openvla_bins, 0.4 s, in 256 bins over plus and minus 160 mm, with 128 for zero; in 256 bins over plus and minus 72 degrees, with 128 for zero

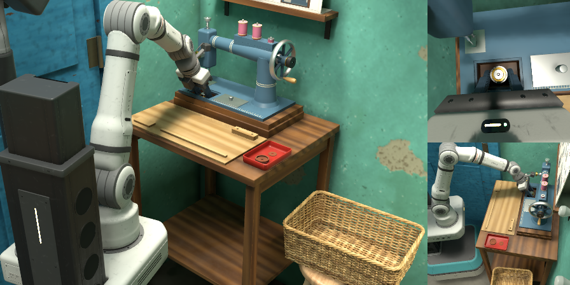R -35 -161 1921, 31 58 75, 77 32 -56, 39. Base. Camera 793, 1 -89 -46

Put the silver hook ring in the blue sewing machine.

128 127 128 128 128 128 126 128 128 128
